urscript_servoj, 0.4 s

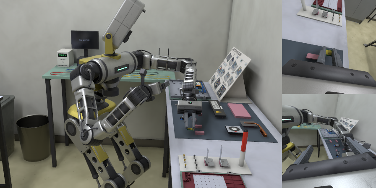R joints 34 24 -6 110 -62 88 -62, 367 -81 1008, -22 97 -8, 90 23 36, 110. L joints 86 30 -96 95 -106 30 14, 537 -45 847, 41 -69 -60, -86 -51 0, 20. Torso joints 281. Base. Camera 1055 -1197 1415, -54 78 -32, 82 57 2
servoj([0.5945, 0.4274, -0.1078, 1.9252, -1.0810, 1.5397, -1.0857]) # right
rq_move(0) # right
servoj([1.4950, 0.5150, -1.6758, 1.6619, -1.8523, 0.5155, 0.2519]) # left
rq_move(209) # left
set_torso([0.281])
set_base([0.000, 0.000, 0.0000])

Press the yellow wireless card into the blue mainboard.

servoj([1.5275, 0.7711, -1.7099, 1.8832, -1.8054, 0.4937, 0.1892]) # left
rq_move(218) # left
set_base([0.000, 0.000, -0.0006])
